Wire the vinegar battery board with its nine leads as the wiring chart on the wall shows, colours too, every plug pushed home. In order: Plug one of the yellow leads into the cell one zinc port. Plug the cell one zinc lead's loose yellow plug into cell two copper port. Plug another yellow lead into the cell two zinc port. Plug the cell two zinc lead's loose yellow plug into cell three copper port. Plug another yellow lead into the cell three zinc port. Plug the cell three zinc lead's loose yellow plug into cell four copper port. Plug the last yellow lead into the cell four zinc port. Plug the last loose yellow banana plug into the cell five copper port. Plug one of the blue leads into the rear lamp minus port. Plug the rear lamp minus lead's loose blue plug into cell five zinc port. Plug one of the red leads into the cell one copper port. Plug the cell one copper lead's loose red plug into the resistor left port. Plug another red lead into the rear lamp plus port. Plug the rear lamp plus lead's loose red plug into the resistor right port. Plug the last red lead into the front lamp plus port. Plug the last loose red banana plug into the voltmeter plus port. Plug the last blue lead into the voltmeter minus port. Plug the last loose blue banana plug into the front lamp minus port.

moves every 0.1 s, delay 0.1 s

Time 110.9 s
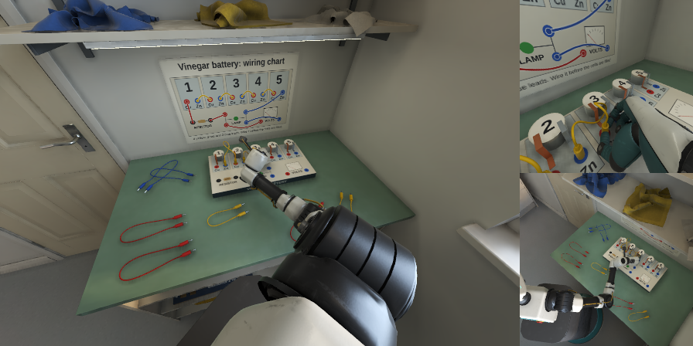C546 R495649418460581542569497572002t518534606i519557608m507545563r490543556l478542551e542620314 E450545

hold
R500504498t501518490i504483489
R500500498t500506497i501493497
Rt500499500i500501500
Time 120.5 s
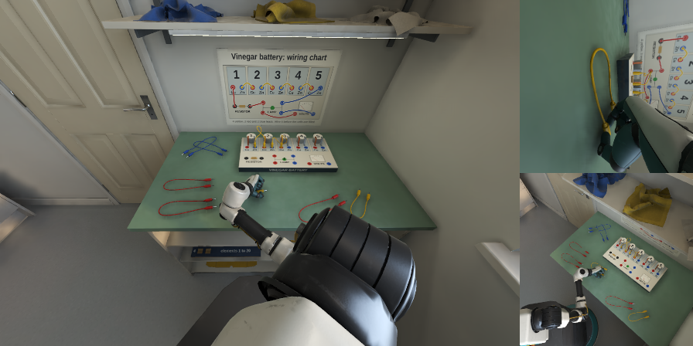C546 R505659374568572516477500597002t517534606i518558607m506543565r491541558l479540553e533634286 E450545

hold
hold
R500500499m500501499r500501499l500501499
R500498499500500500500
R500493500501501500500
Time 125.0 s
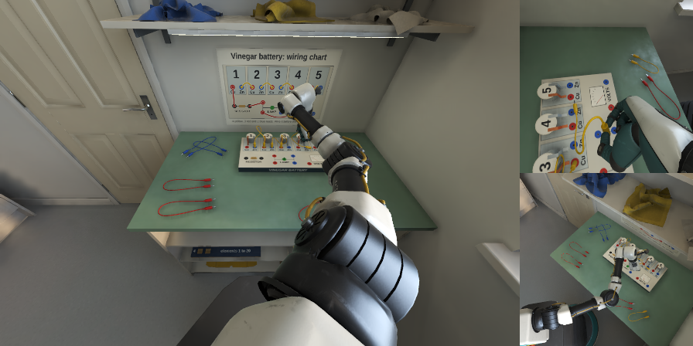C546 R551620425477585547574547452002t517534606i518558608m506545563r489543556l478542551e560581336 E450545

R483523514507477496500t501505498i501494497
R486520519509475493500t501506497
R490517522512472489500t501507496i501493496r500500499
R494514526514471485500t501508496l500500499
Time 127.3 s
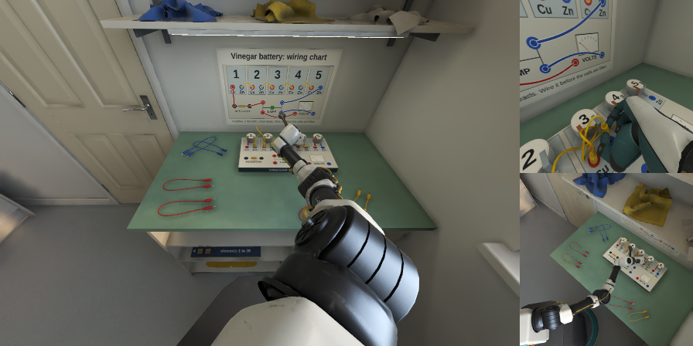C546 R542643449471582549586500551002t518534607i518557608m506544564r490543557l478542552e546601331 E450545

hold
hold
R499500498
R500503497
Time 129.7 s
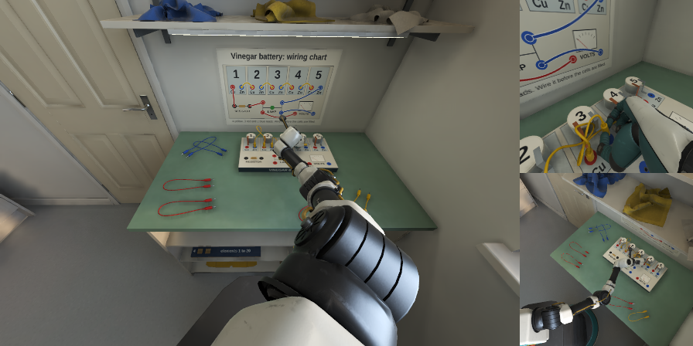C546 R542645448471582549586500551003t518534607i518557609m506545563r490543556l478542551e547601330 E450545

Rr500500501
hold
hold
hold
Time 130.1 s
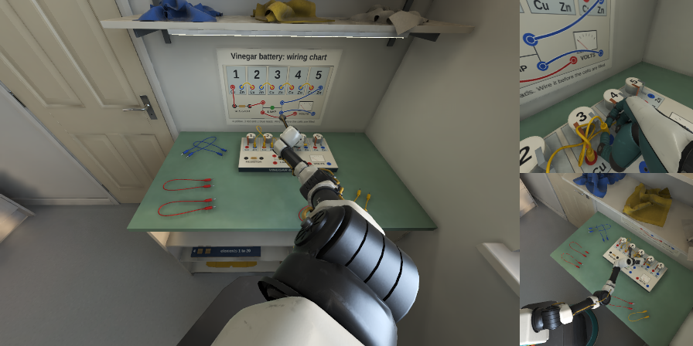C546 R542644448471582549586500551002t518534607i519557609m506545564r490543557l478542552e547601330 E450545

hold
R500498498
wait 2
R500499499
R500500500
R500501499
R500502498
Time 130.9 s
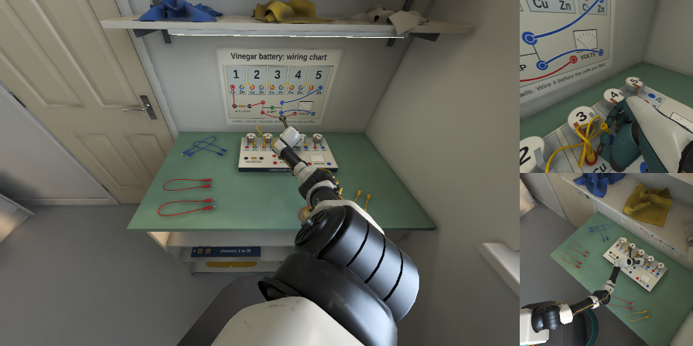C546 R542645448471582549586500551002t518534607i519557609m506545564r490543557l478542552e546601330 E450545

R500502497
R501503497i500495497m500499500
Rt500506498l501500500
Rt500507497i500494496m500500499r500500499
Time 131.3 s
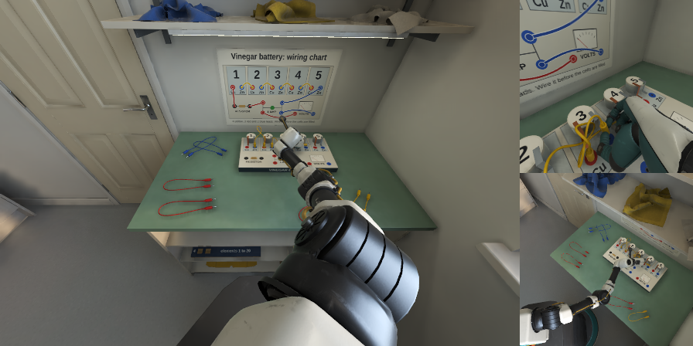C546 R543646448471582549586500551002t518534607i519557608m506545564r490543557l478542552e545602331 E450545

Rt500508496i501493496
Rt501509496l500500499
Rt501510495i502492496
hold
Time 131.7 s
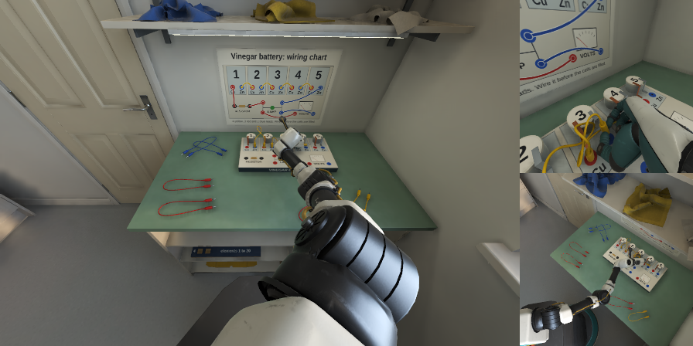C546 R543646448471582549586500551002t519534607i518557608m506545563r490543556l478542551e545602331 E450545

Rt500508496i501493496
R500497498t500505498i500496498
R500495498
R500493498m500500501l501500501
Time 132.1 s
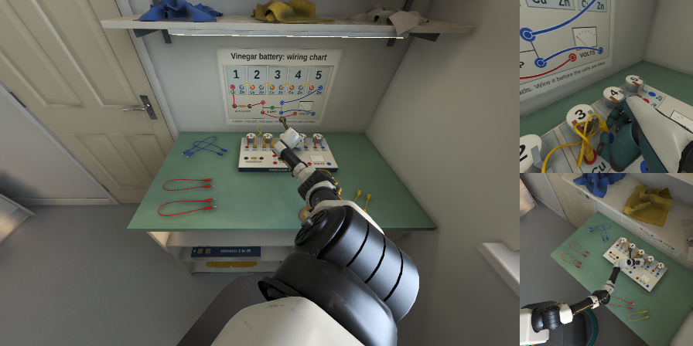C546 R542647448471582549586500551002t518534607i518557608m506545563r490543556l478542551e545602330 E450545

R499492498r500500501
R499492498
hold
hold
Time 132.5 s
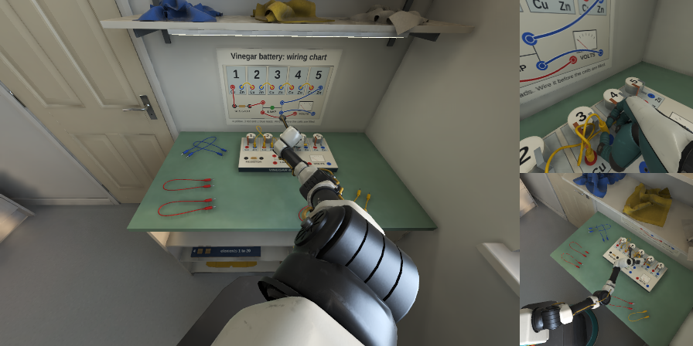C546 R542644448471582549586500551002t518534607i519557608m506545564r490543557l479542552e546601330 E450545

hold
R500502499
R500505499
R500505498
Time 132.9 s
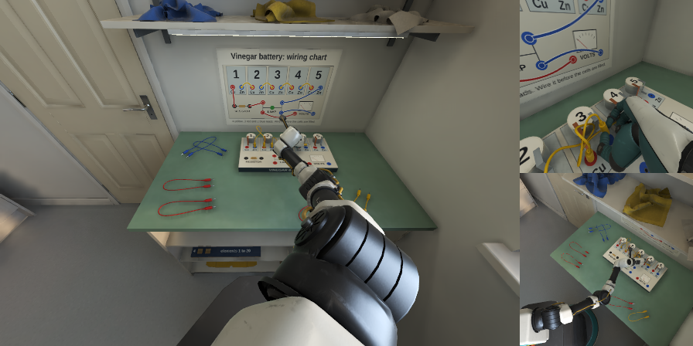C546 R542646448471582549586500551002t518534607i518557608m506545564r490543557l479542552e546601330 E450545

R500502497
R501502497
R501502497
hold
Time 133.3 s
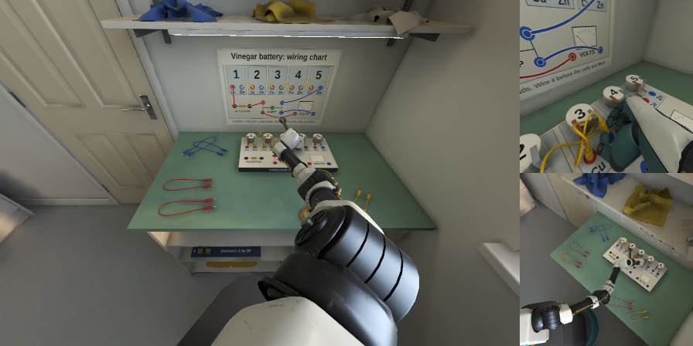C546 R543647448471582549586500551003t519534607i519557608m506545564r490543557l479542552e545602330 E450545

Rt500505497
Rt499505497
hold
hold
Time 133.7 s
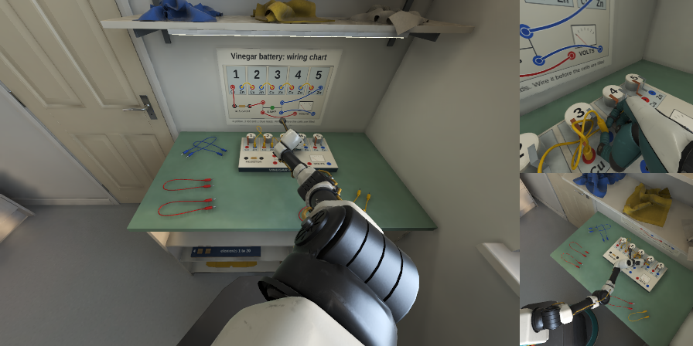C546 R543648448471582549586500551002t518534607i519557608m506545564r490543557l479542552e545602330 E450545

hold
hold
hold
R501498497
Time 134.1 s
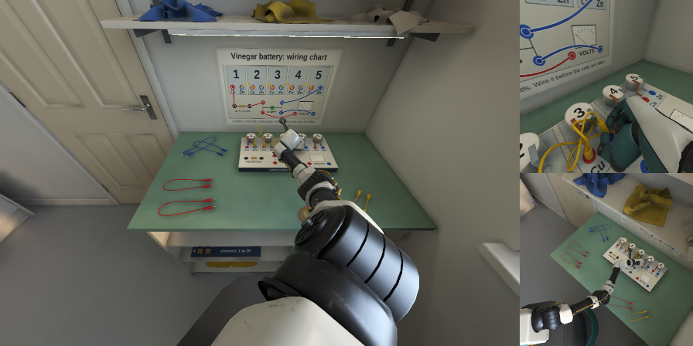C546 R543648448471582549586500551002t518534607i519557608m506545564r490543557l479542552e545602330 E450545

R501498495
R502498494
R501498495
R501498496
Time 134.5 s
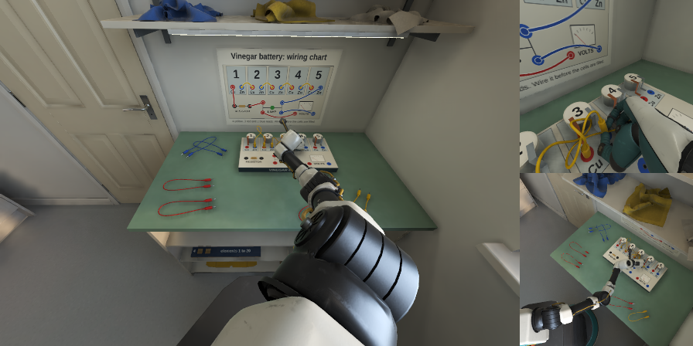C546 R543648447471582549586500551002t517534606i519557608m506545564r490543557l479542552e547603329 E450545

hold
hold
hold
hold
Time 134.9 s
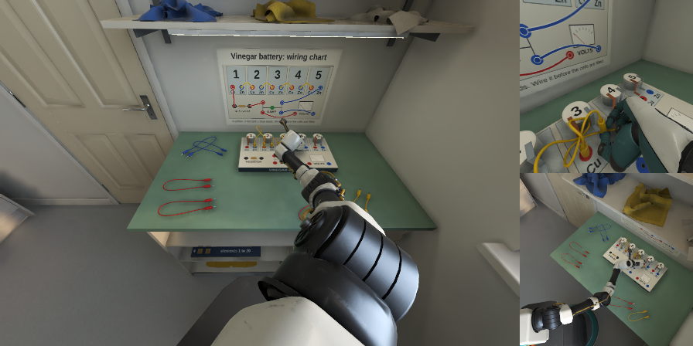C546 R543648446471582549586500551001t517534606i519557608m506545564r490543557l479542552e548603329 E450545

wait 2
Rt500502499i500498499
Rt500500501i500499500
Rt500498500i500502500
Rt500495500i500505500
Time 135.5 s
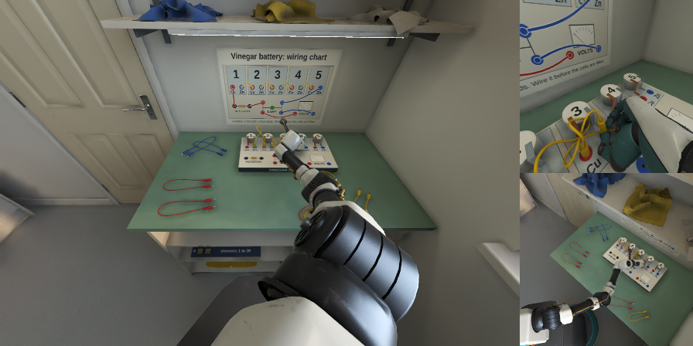C546 R543648446471582549586500551002t517534606i518557608m506545564r490543557l479542552e548603329 E450545

Rt500494500i499508500m500499503r500500502l500499501
Rt500497500m500499505r500498504l500498503
Rm500499507r500500504l501498503
Rm500500506r500498505l500499505
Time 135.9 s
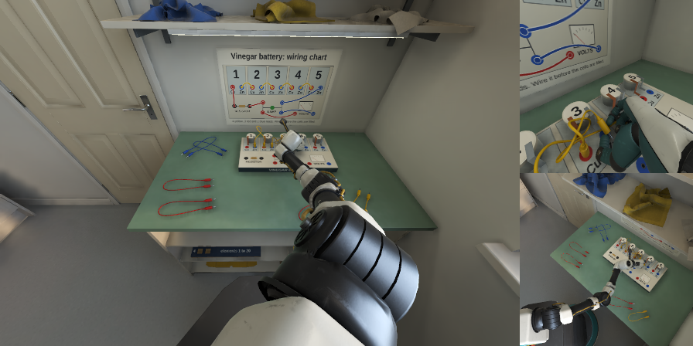C546 R543648446471582549586500551010t517529606i518564608m506544567r490542559l478540553e548603329 E450545

Rm500500505r500499505
Rr500498503l500500504
R499493499r500500502
R498484499
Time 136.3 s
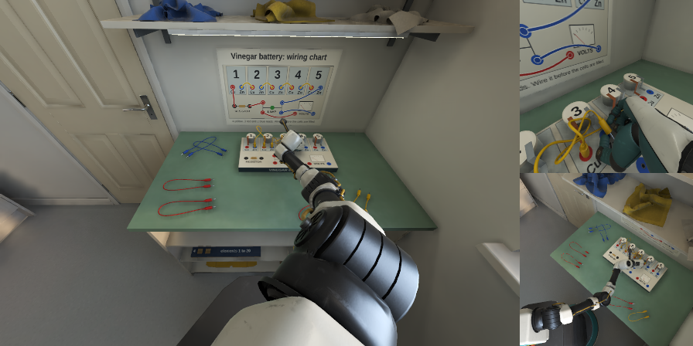C546 R543648446471582549586500551010t517529606i518565608m506544573r490540565l478539558e548603329 E450545

R498479499
R498481499
R499486499
R499492499
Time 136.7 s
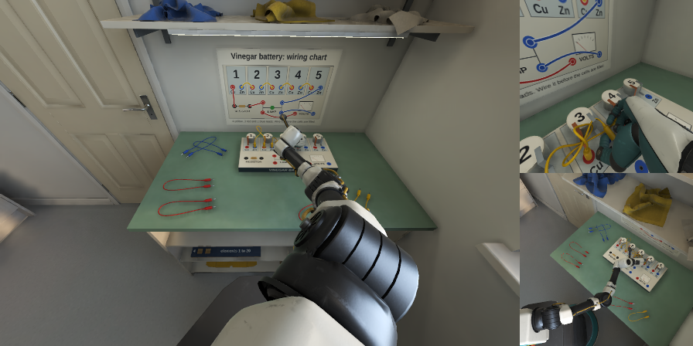C546 R543642447471582549586500551010t517529606i518565608m506544574r490540566l478539560e550601329 E450545

hold
hold
hold
hold
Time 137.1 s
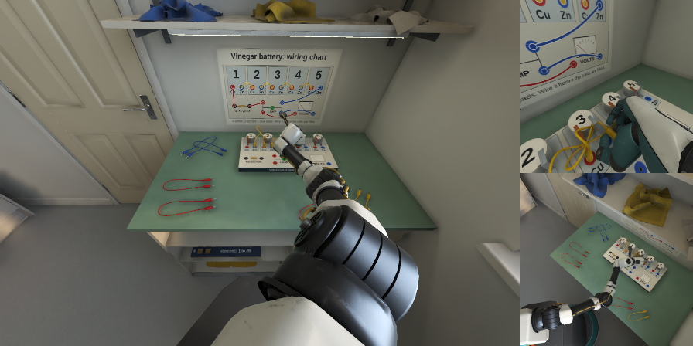C546 R542641447471582549586500551010t517529606i518565608m506544574r490540566l478539560e551600330 E450545

hold
hold
hold
Rt500498500i500501500
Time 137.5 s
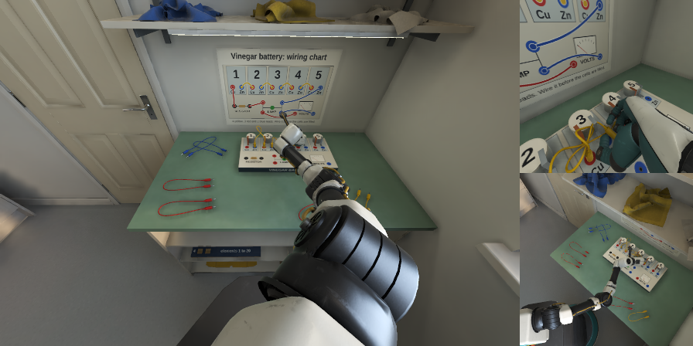C546 R542641447471582549586500551010t517529606i518565608m506544574r490540566l478539560e551600330 E450545

R500497498t499491502i499508500
hold
Rt499495500
Rt500499499
